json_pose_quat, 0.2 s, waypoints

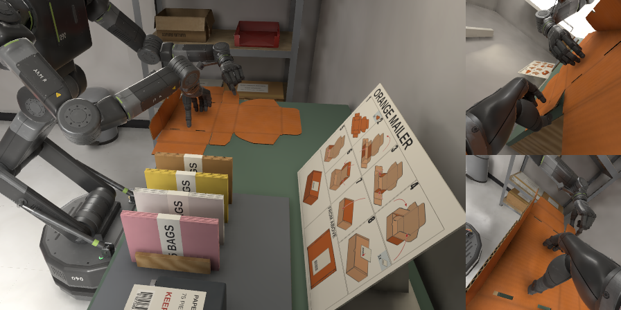R 462 -25 836, 1 1 -100, 9 100 2, 94, tips 15 -7 124, 21 101 125, 4 101 125, -12 102 122, -28 101 104. L 580 161 843, 39 -53 -76, -10 79 -60, 15, tips 16 -25 124, 16 -66 125, 7 -44 73, -10 -40 65, -21 -39 59. Base. Camera 699 -1024 1370, -8 82 -56, 99 11 1
{"right": {"position": [0.462, -0.025, 0.836], "rotation": [0.002, 0.043, 0.999, 0.007], "gripper": 0.094, "thumb": [0.015, -0.007, 0.124], "index": [0.021, 0.101, 0.125], "middle": [0.004, 0.101, 0.125], "ring": [-0.012, 0.102, 0.122], "little": [-0.028, 0.101, 0.104]}, "left": {"position": [0.580, 0.161, 0.843], "rotation": [0.172, -0.108, 0.931, -0.303], "gripper": 0.015, "thumb": [0.016, -0.025, 0.124], "index": [0.016, -0.066, 0.125], "middle": [0.007, -0.044, 0.073], "ring": [-0.010, -0.040, 0.065], "little": [-0.021, -0.039, 0.059]}, "base": [0.000, 0.000, 0.000]}

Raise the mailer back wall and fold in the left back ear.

{"right": {"position": [0.462, -0.026, 0.831], "rotation": [0.000, 0.045, 0.999, -0.001], "thumb": [0.015, -0.008, 0.124], "index": [0.021, 0.102, 0.126], "middle": [0.003, 0.102, 0.126], "ring": [-0.012, 0.103, 0.122], "little": [-0.028, 0.103, 0.104]}, "left": {"position": [0.581, 0.159, 0.858], "rotation": [0.157, -0.113, 0.943, -0.269], "gripper": 0.000, "thumb": [0.018, -0.050, 0.116], "index": [0.019, -0.043, 0.116], "middle": [0.007, -0.044, 0.071], "ring": [-0.010, -0.040, 0.063], "little": [-0.020, -0.039, 0.056]}}
